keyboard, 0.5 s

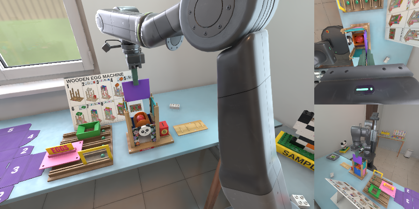R -99 240 553, 1 100 0, -28 0 96, 3. Base. Camera 1303, -2 54 84, 100 3 0

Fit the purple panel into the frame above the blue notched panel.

> d1 f64 w1 x3
